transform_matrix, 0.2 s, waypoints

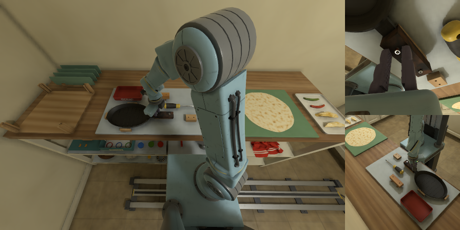R 382 272 73, 0 0 -100, 89 -45 0, 17. Camera 11 185 590, 55 1 -83, 1 -100 0
matrix: 0.448 0.894 -0.001 0.382 0.894 -0.448 0.003 0.272 0.002 -0.002 -1.000 0.073; gripper: 0.017

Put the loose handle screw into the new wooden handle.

matrix: 0.448 0.894 -0.001 0.381 0.894 -0.448 0.003 0.272 0.002 -0.002 -1.000 0.072; gripper: 0.000
